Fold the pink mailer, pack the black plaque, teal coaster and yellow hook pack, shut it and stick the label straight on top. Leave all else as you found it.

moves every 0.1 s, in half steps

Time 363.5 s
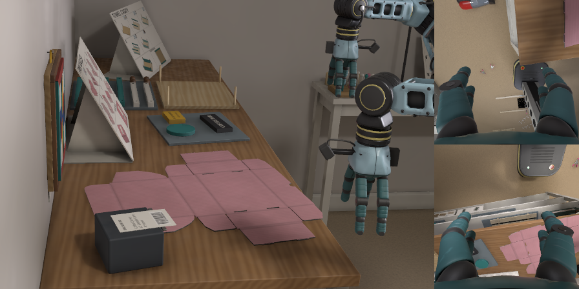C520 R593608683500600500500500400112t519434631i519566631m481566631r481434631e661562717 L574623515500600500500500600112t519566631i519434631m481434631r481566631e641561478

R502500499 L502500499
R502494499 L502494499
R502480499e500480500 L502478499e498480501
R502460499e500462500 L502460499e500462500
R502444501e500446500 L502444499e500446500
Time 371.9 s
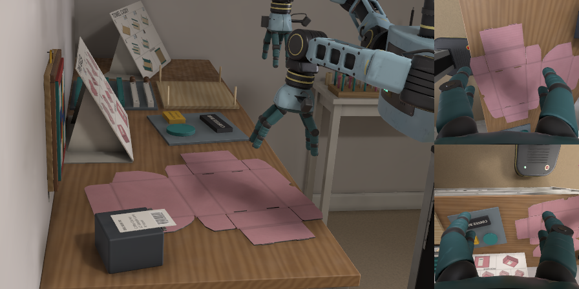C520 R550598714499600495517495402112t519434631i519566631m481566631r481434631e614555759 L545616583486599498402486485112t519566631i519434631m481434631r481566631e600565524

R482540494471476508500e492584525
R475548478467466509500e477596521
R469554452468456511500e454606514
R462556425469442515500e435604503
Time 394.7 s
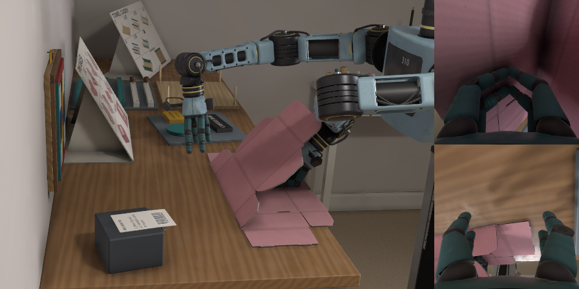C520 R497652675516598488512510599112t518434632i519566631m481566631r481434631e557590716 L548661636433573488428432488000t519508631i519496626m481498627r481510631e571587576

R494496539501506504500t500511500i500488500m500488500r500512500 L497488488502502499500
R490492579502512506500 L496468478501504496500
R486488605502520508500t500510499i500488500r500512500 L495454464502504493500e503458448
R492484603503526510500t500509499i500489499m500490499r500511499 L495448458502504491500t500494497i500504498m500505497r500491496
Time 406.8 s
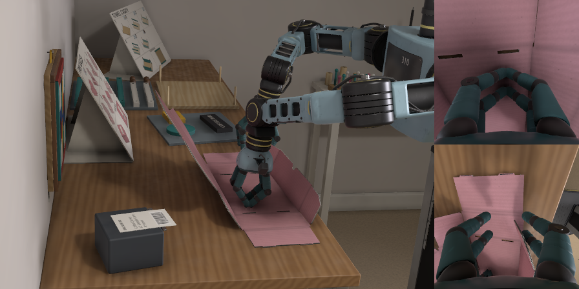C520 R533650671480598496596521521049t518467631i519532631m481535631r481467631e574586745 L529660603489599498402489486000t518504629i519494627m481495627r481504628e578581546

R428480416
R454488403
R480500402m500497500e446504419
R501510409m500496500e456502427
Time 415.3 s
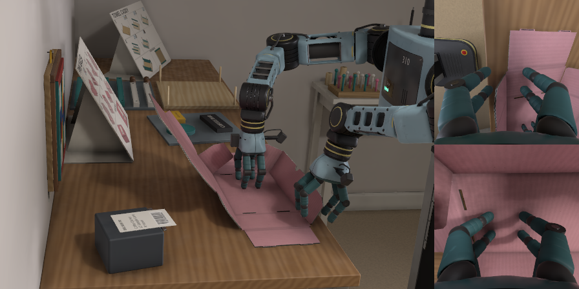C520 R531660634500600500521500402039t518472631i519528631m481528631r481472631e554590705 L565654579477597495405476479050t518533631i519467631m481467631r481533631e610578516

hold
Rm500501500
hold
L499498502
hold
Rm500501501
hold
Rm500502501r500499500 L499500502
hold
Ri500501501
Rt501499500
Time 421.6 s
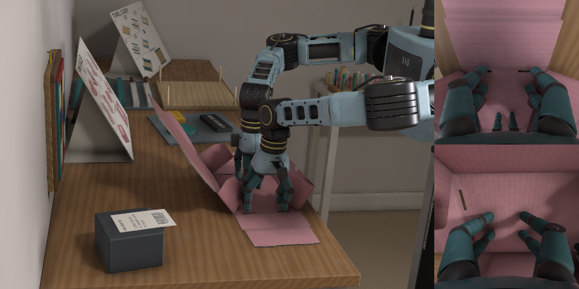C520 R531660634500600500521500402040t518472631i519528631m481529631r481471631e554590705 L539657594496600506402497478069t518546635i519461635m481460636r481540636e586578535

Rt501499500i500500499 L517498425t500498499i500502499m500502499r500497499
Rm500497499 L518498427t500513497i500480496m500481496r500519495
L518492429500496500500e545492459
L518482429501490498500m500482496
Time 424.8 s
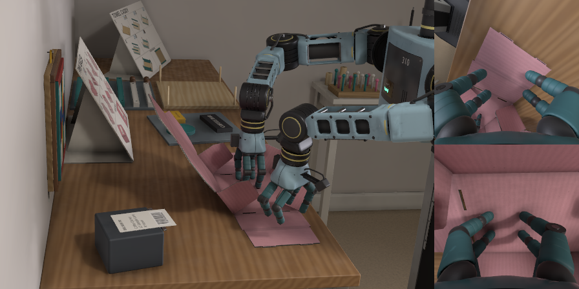C520 R531660633500600500521500402040t519472631i519528631m481528631r481471631e554590705 L547650567496599516431509428052t518533617i519465620m481469616r481533618e610577516

Rt499500500 L509502479508444492500t500497499i500508497m500506498r500493498e524500489
L507502480508444490500t500500499i500501498m500500499r500500499e522498490
L508502481508446492500t500494496i500507496m500509495r500492495e519500493
Rr500501500 L508502483510448491500t500491495i500512494m500512493r500488493e519504493
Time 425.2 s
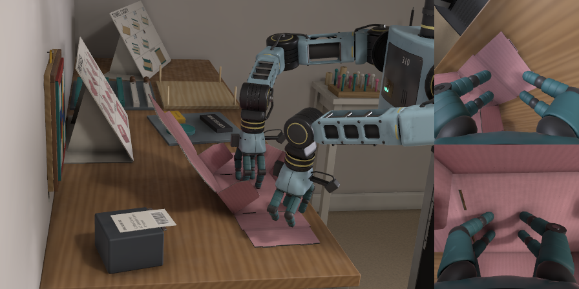C520 R531660634500600500521500402040t518472631i519528631m481528631r481471631e554590705 L548651563496598519457516411043t519529615i519470616m481472614r481529616e614577515

L507502486510452491500t500498497i500502495m500500497r500499496e521500492
L505502488510454489500t500499498i500501498m500501498r500499498e515502494
Rt500500501 L504504491508456490500t500504500i500495499m500494501r500506500
Ri500500501m500500501 L500508492508460492500t500502500
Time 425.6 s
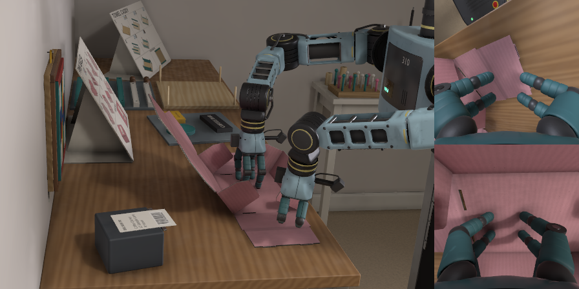C520 R531660634500600500521500402040t518472631i519528631m481528631r481472631e554590705 L549651561495597523482522404035t519526612i519474613m481476611r481525612e617578513

L498514494508462492500i500498499r500503500
L495520495508464492500
L493526496508464492500
L491528496509466494500
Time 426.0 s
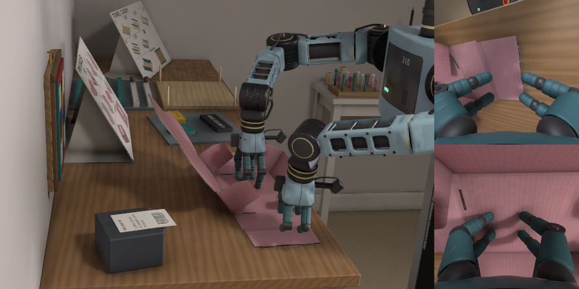C520 R531659633500600500521500402040t518472632i519528631m481528631r481472631e554590705 L548654560495596527503527404039t519528612i519472612m481473612r481528612e617579513

Rt501500500 L491528496509470494500
L493524498507474494500
L496518499505482495500
L498512501
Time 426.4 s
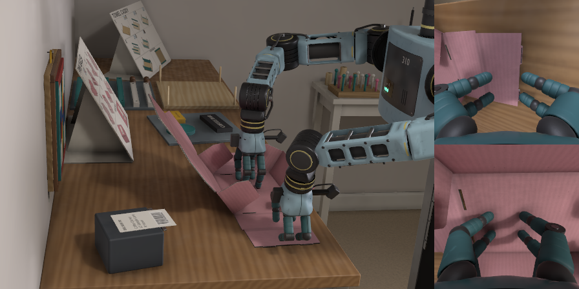C520 R531660633500600500521500402040t519472631i519528631m481528631r481472631e554590705 L547658559494595530518531407039t519528612i519472612m481473612r481528612e616580514

Ri500500499 L498504501
Rr500499500 L500502500500498500500
Rm500501500
L501500502
hold
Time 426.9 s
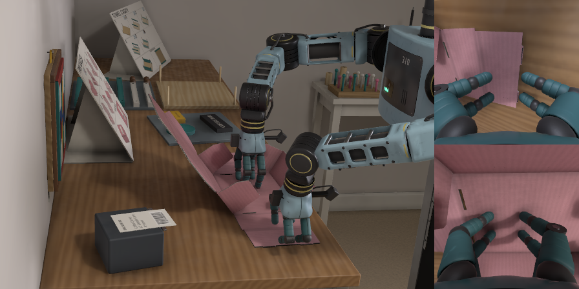C520 R530660633500600500521500402039t519472631i519528630m481528631r481472631e554590705 L547659559494595530520531407039t519528612i519472612m481473612r481528612e616581514

Ri500500501 L501504502
L501512504
L501520504
L502524506
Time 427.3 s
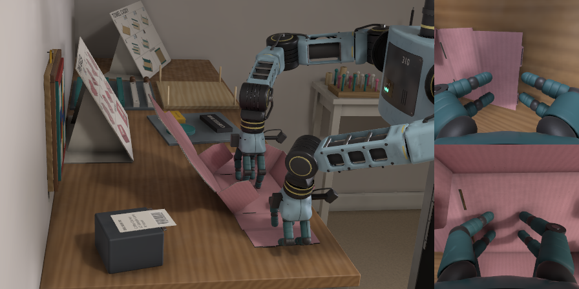C520 R530660633500600500521500402039t519472631i519528631m481528631r481472631e554590705 L547661559494595530520531407039t519528612i519472612m481473612r481528612e616581514

L502520506
L500512508
L499504513
Rt500499499 L498502517
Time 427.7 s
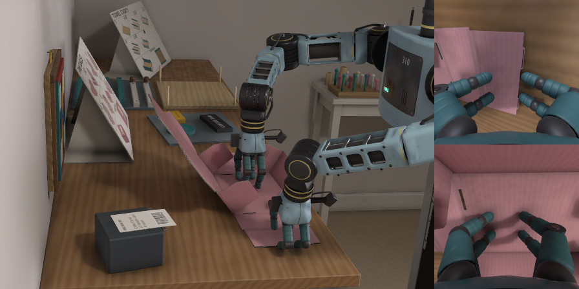C520 R530660633500600500521500402039t519472631i519528631m481528631r481472631e554590705 L547663560494595530520531407039t519527612i519472612m481473612r481527612e615582514

Ri500501500 L497502519
L496502518
L498494517t500501501r500501501
Rt500501501 L498480517
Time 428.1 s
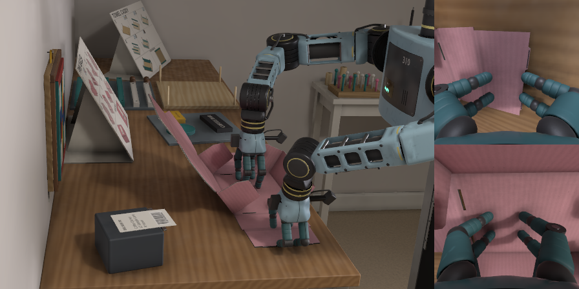C520 R531660633500600500521500402039t519471630i519527631m481527631r481471631e554590705 L547662562494595530520530407039t519528612i519472612m481473612r481528612e614582515

Rm500502501 L497466519
Ri500502501 L497454519
L495448522i500501500m500501500r500499500
Ri500502501m500503501 L497450521t500499499i500499500m500499500r500499499
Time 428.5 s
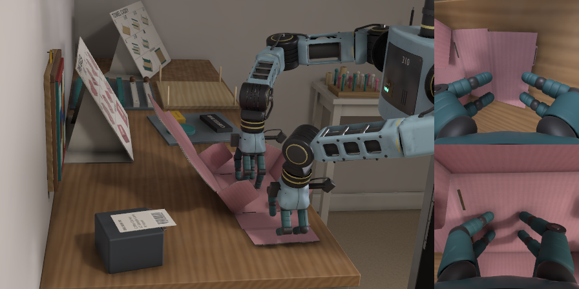C520 R530660634500600500521500402039t519472631i519528631m481528631r481472631e554590705 L546656565494595530520531407040t519528613i519473612m481473612r481529613e614580515

L495454526496500499500i500499500
L494460533487500497500m500499500e471472514
L492468541476500494500e447466526
L491474546465500493500e431468537
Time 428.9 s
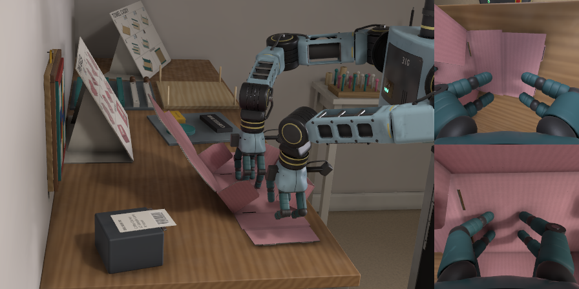C520 R530660634500600500521500402039t519472631i519528631m481527631r481472631e554590705 L545650569495597523521523405039t519528612i519472612m481472612r481528612e611577516

Rm500503501 L489480546463500491500e425468545
L491486544463500493500
Ri500502501r500500501 L491490537469500494500
Rt499499500 L495496528478500495500
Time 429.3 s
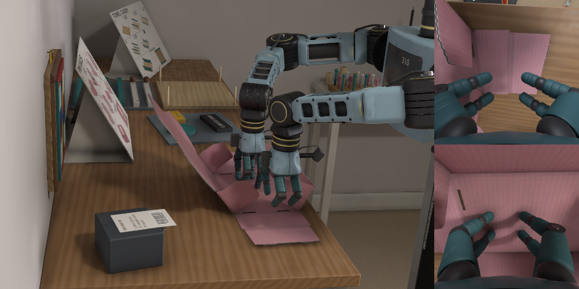C520 R530660634500600500521500402039t519472631i519528631m481528631r481472631e554590705 L543648575499600504521504402039t519528612i519472612m481472612r481528612e599572523

L499498504498500501500
Rm500503501 L507500471522500506500
L514504443542500510500t500512511i500487514m500487514r500513514
Ri500502500 L518506429548500510500t500517518i500484518m500484518r500516518
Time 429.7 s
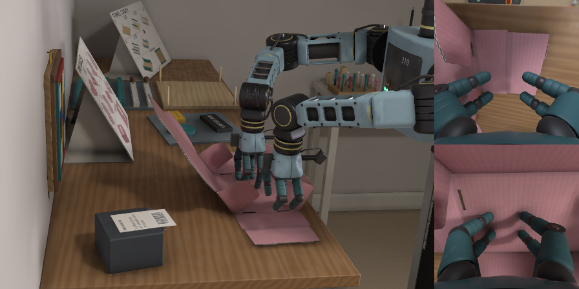C520 R530660634500600500521500402040t518472631i519528631m481528631r481472631e554590705 L544648572497599515521515403050t518533618i519467618m481467618r481533618e603573520

Rt501500500 L517508431548500510500t500514516i500486516
L513508441544500511500i500491509m500491509r500510509
L510508452544498511500t500504504i500494504m500494504r500506504
Rm500504500 L507506463546498511500t500503502
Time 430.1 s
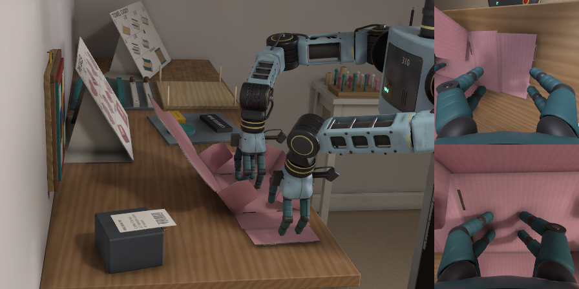C520 R530660634499600500521500402040t519471631i519528631m481528631r481472631e554590705 L546649563492592539520540410075t519545631i519454631m481454631r481546631e618579513

L505506474548500510500
L503506481551500511500t500501500
Rr500500499 L503506487548500510500
L503504489544498511500
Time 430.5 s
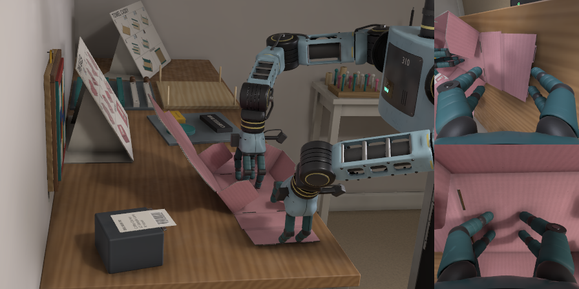C520 R530660634500600500521500402040t519471631i519528631m481529631r481472631e554590705 L547650560487578562517563424078t519547631i519453631m481453631r481547631e625582511

L502502491533498508500
hold
Rm500502501r500500501
L501500502502500501500
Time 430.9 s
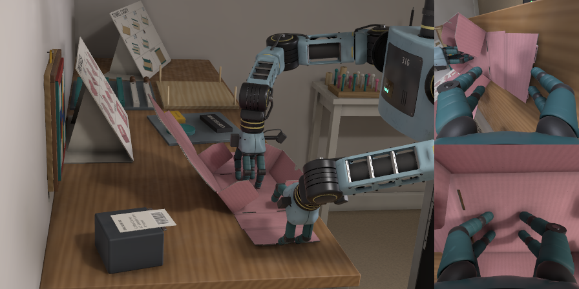C520 R530660634500600500521500402040t519471631i519528631m481529631r481472631e554590705 L547650559485570570515572432078t519547631i519453631m481453631r481547631e626584511

Rt500501500i500502501
hold
hold
Rt499501500m500501501 L501502502491500498500t500492493i500510489m500510489r500490490
L501506502480500495500t500486486i500513486m500513486r500488487
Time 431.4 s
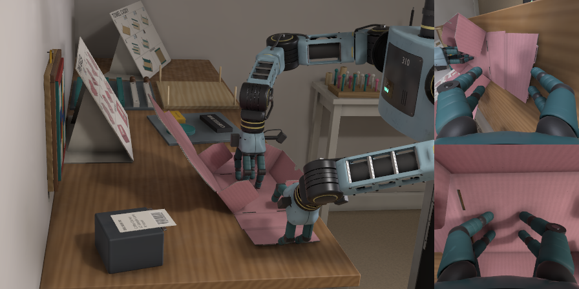C520 R530660634500600500521500402040t519472631i519528631m481529631r481472631e554590705 L547650559485570570515571432075t519545630i519454630m481454630r481546630e626584511

L501510504469500494500t500483483i500517483m500517483r500483483
L499514504461500492500t500491492i500508495m500508495r500492494
L500516506456500491500t500498499i500506498m500506498r500493497
Rt500500501 L500518506454500489500t500499497i500502497m500502497r500497496e467482507
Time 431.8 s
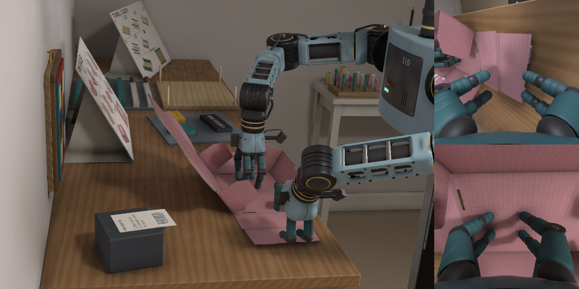C520 R530660634500600500521500402039t518472631i519528631m481528631r481472631e554590705 L547653560488582556518557420046t519531617i519469618m481469618r481532618e624583511

L499518504456500491500t500497497i500506496m500506496r500495497e463482508
Rt501500501 L499520504461500492500t500497495i500502495m500502495r500498495e461484508
L501522502467500494500t500498499i500503498m500503498r500497498e466490513
Rt501500500m500501500 L501524502476500496500t500494497i500509496m500509496r500491495
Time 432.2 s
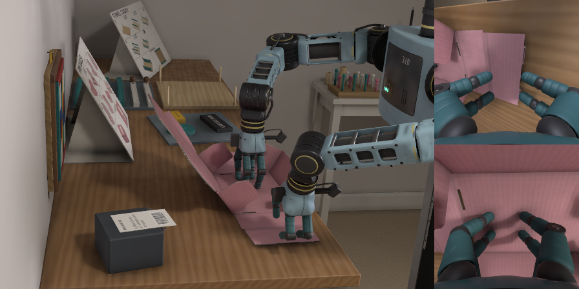C520 R530659634500600500521500402039t518473631i519528631m481529631r481472631e554590705 L547656560492593537520537409039t519528613i519473614m481473614r481528614e619580513

L501528504485500498500t500499499i500501499m500501499r500499499
Rr500501499 L501532504t500496498i500506497m500506497r500495498
Rt500499500 L500532506t500503500i500495500m500495500r500505500
L500528506r500504500
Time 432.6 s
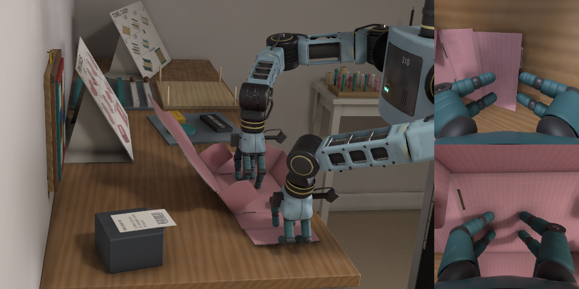C520 R530660634500600500521500402039t519473631i519528631m481529631r481472631e554590705 L547661560493595531520531407031t519525611i519477611m481477611r481523612e616581514

Rm500500501 L498518509
Rr500499500 L499510511
L498504515
L498504517
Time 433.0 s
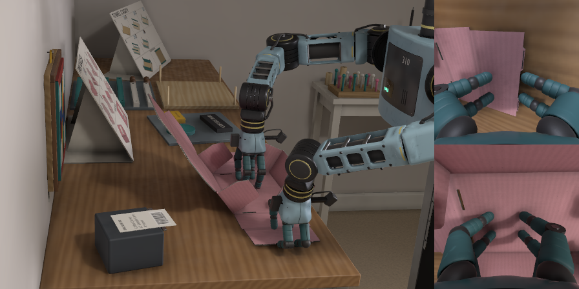C520 R530660633500600500521500402039t519472631i519528631m481528631r481472630e554590705 L547663561493595530521531407038t519527611i519472612m481472612r481527611e615581514

L497502519t500501501r500501501
Ri500503500 L497500519
Rm500501500 L497488519
L497474519t500501501r500501501
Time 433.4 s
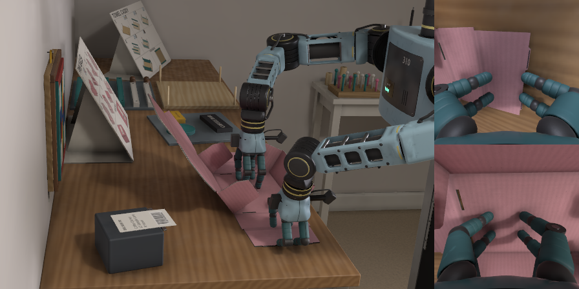C520 R531660633500600500521500402041t519471631i519529631m481527631r481472631e554590705 L547662562493595530521531407040t519528612i519472612m481472612r481528612e613581515

L497460519
L497450519
L498448523t500498499i500503499m500503499r500497499
Ri500501501m500503501 L495450528500500500500t500496498i500506498m500506498r500494498
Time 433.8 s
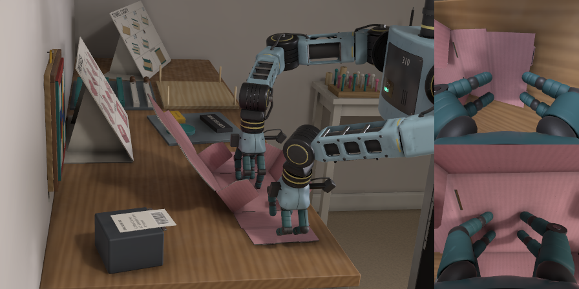C520 R530660634500600500521500402042t519471631i519529631m481527631r481472631e554590705 L546656565493595530520531407040t519529613i519472612m481472612r481529613e614579515

Rt501501500m500503501 L494456531491500496500t500496499r500493498
Rm500503501 L493462535480500495500t500500499i500498501m500498501r500501500
Ri500500501 L490470542469500492500t500502500r500503500e436464533
Rt500502500m500504501 L489478546463500491500
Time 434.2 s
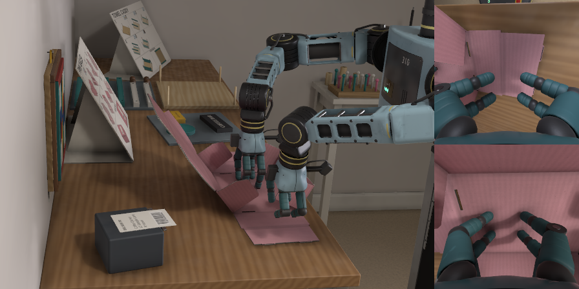C520 R530660634500600500521500402042t519471631i519529631m481527631r481472631e554590705 L545650570495597522521523405036t519527612i519475612m481475612r481526612e609576517

Ri500500501 L491484546463500491500
L493488543465500493500i500499500m500499500
Ri500499500 L494494533474500496500
R502510501 L497496519487500497500
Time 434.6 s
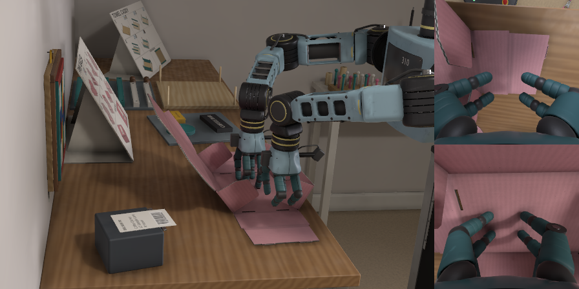C520 R530660634500600500521500402041t519472631i519529631m481527631r481472631e554590705 L544648576499600503522504402039t519528612i519472612m481472612r481528612e598571524

Rm500504500 L503500487511500503500
Ri500498500 L511502456533500508500t500507506i500492506m500492506r500508506
Rm500505500 L516506434546500511500t500515516i500485518m500485518r500515518
Rm500504501 L518506427548500510500t500517518
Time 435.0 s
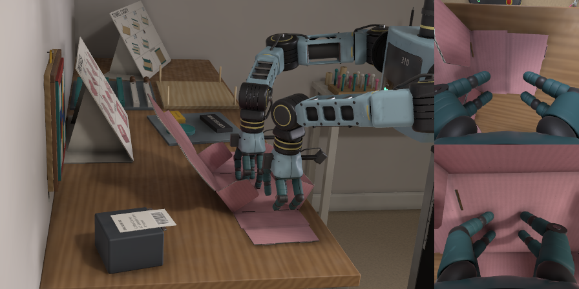C520 R530660634500600500521500402041t519472631i519530631m481529631r481472631e554590705 L544648572497599515522515403051t519534618i519467618m481467618r481534618e605574519

Ri500497500m500503501 L516508436546500511500
Rm500501500r500501500 L512506445544500511500t500506505i500492505m500492505r500507505
Rt500505499i500493499m500494499r500506499 L510508458546500511500r500505503
Rt500508498i500488497m500489498r500511498 L506506469548500510500
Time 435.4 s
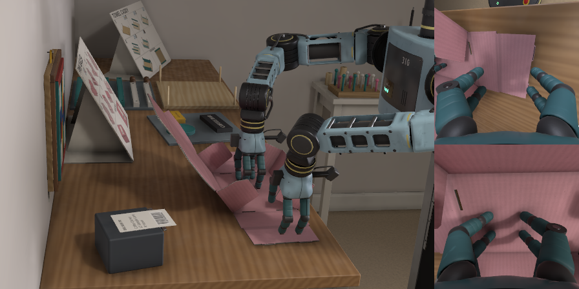C520 R531660634500600500521500402041t519471631i519529631m481529631r481473630e554590705 L546649564492592539520540410076t519546631i519454630m481454630r481545630e619579513

L505506478549500512500r500502501
Rt500505499i500491498r500506499 L504504484549498512500
Rt500500501i500499501m500495500r500499501 L503504489544498511500
Rt500498501i500503501m500498500r500496501 L502504491539498508500
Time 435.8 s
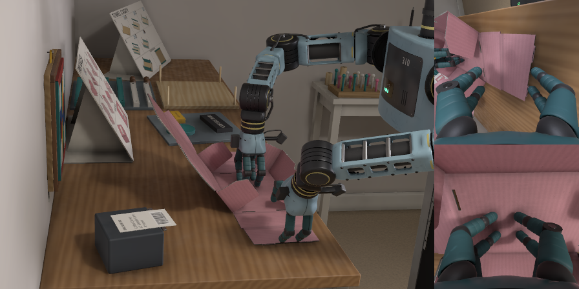C520 R531660633500600500521500402024t519478629i519519629m481523629r481482629e554590705 L547650561487578562517563424078t519547631i519453631m481453631r481547631e625583511

Rt500496502i500505502m500500501r500495502 L501502496527500507500
Ri500505501m500501501r500494501
Rt500495501i500505501m500502501
Ri500505501m500503501r500494501
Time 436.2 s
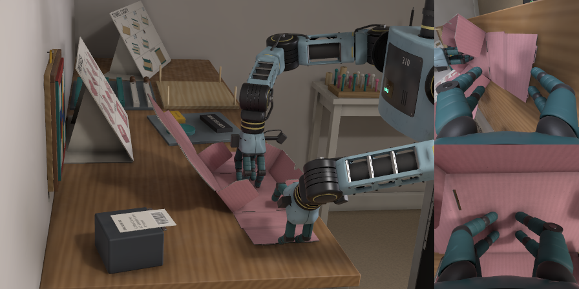C520 R531660633500600500521500402027t519478630i519522630m481523630r481478630e554590705 L547650560484569570515572432078t519547631i519453631m481453631r481547631e626584511

hold
Rt500496501i500504501m500503501
Rr500496501 L500500500498500499500t500496497i500506496m500506496r500495497
Ri500504501m500503501 L501504502491500496500t500487487i500515485m500515485r500487486
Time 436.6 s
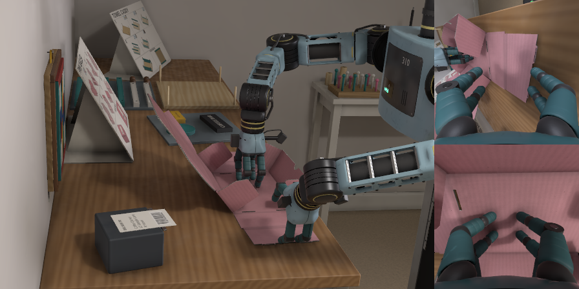C520 R531660633500600500521500402030t519476630i519523630m481524630r481477630e554590705 L547650560485570570515572432073t519545629i519455629m481455629r481545630e626584511

L499506504480500495500t500483483i500518483m500518483r500486485
L500510506469500494500t500486485i500514485m500514485r500485484
Rr500496501 L500514506463500491500t500500499i500502499m500502499r500497499
L500516506456500491500t500498497i500503496m500503496r500496495
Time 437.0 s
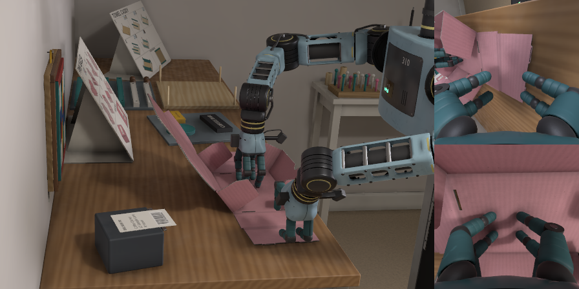C520 R531660633500600500521500402031t519476630i519523630m481524630r481477630e554590705 L547652560488580558517560422045t519531616i519470616m481470616r481531617e625583511

L500516506454500489500t500497498i500503498m500503498r500498499e467482507
L500518506456500491500t500491494i500511494m500511494r500490495e461482508
L498518507461500492500t500500499i500500499m500500499r500500499e460484513
R501510504 L499520504467500494500t500497498i500506497m500506497r500494497e464488512
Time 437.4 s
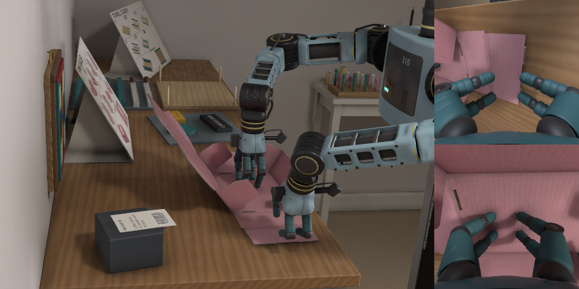C520 R531660633500600500521500402031t519476630i519523630m481524630r481477630e554590705 L547656561492592539520539410035t519526612i519475612m481475612r481526614e620581513

R501512504 L499522504474500496500t500503500i500496500m500496500r500502498
R501514504 L499526504t500501500
R501516504 L500530506
L500532506
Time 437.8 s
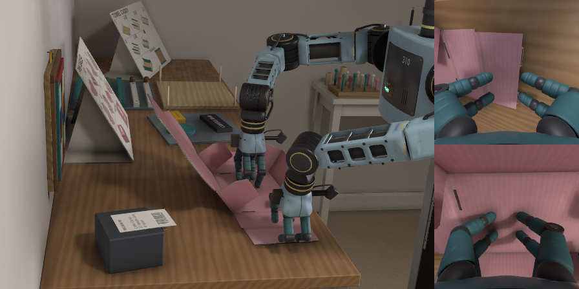C520 R531660633500600500521500402031t519476630i519523630m481524630r481476630e554590705 L547660561493595531520531407039t519528612i519473612m481473612r481527612e616580514

L500530506
L499520504
hold
hold
hold
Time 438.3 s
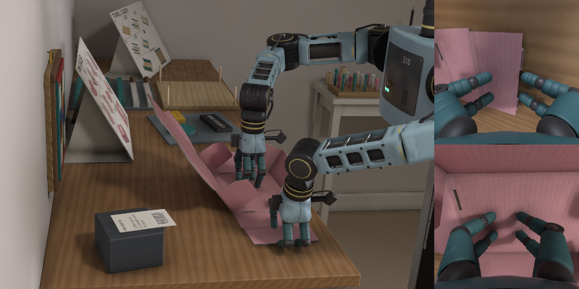C520 R531660633500600500521500402031t519476630i519523630m481524630r481476630e554590705 L547663561493595530520531407039t519527612i519472612m481472612r481527612e614581514

L499504504
L500506506t500501500r500501500
L498506509
L499506511
L497506513
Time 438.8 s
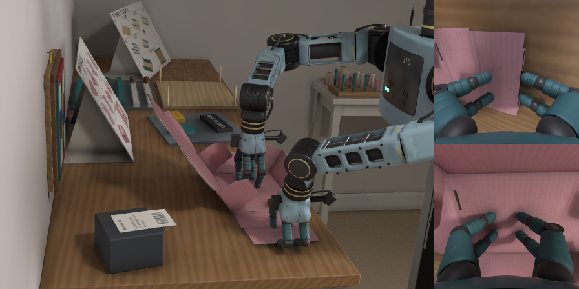C520 R531660633500600500521500402031t519476630i519523630m481524630r481476630e554590705 L547663562493595530520531407038t519527611i519472612m481472612r481527611e614581515

L498504515t500502501r500502501
L498504515t500502502
L497504513r500502502
hold
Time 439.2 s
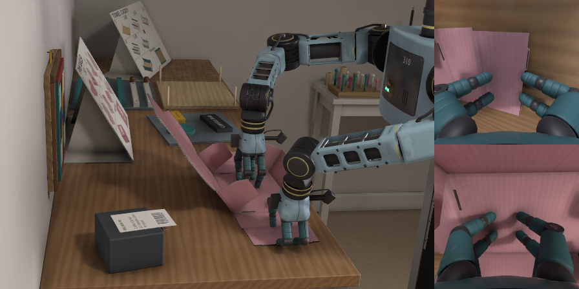C520 R531660633500600500521500402031t519476630i519523630m481523630r481476630e554590705 L546663563493595530520530407039t519527612i519472612m481472612r481528612e613581515

L499506511t500502502
Lr500502501
L498508509502500499500
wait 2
L500504508515500502500
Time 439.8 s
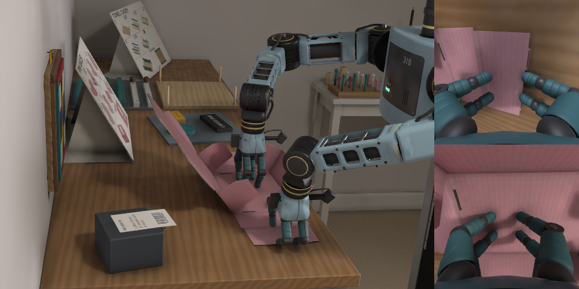C520 R531660633500600500521500402031t519476630i519523630m481523630r481476630e554590705 L546663563493595529521530407040t519528612i519472612m481472612r481528612e612581515

L500500506528500505500r500501501
L500496506536500509500t500501501
L498494507536500509500
L498488509526500505500
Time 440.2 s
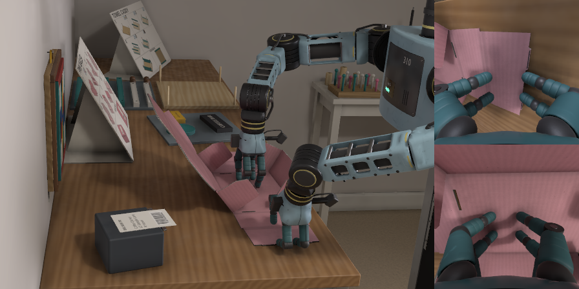C520 R531660633500600500521500402031t519475630i519523630m481523630r481476630e554590705 L546661563490589544519546413040t519529613i519472612m481472612r481529613e617583514

L499484511
L497478513506500500500i500501500m500501500r500499500
L497474513500500500500t500496499i500504499m500504499r500495498
L498472515494500500500t500495497i500505498m500505498r500493497
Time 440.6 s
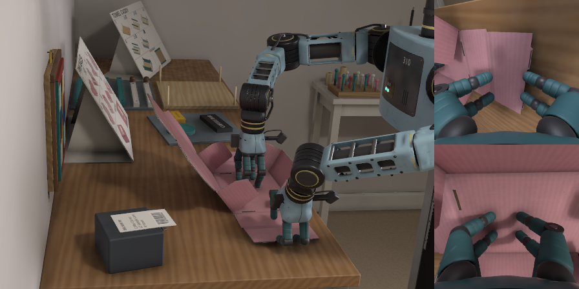C520 R531660633500600500521500402031t519475630i519523630m481523630r481476630e554590705 L546658564490587547519548415040t519530614i519474612m481474612r481530614e618583513

L498474517489500499500
L496478518487500497500
L496482518487500497500
hold
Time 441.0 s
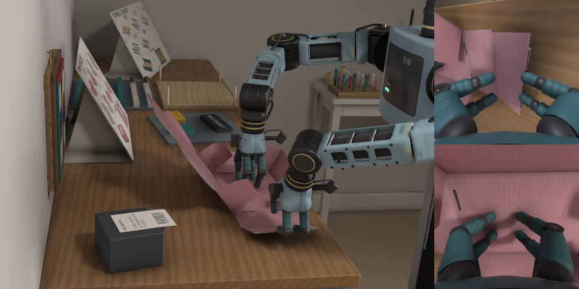C520 R531660633500600500521500402031t519475630i519523630m481523630r481476630e554590705 L546655565491591541520542411034t519528612i519477610m481477610r481527612e617581513

L497494513496500499500t500498500r500496499
Lt500499501i500499501m500499501r500498500
L498500509i500498501m500498501
Li500497501m500497501r500499500
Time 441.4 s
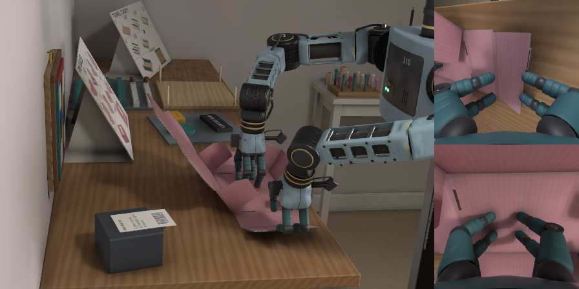C520 R531660633500600500521500402031t519475630i519523630m481523630r481476630e554590705 L546654565491591539520540411036t519529613i519476611m481476611r481528613e617580514

Lt500499500
L499500511498500501500
L497488519491500498500t500498499
L494478531482500496500i500501500m500501500r500497499
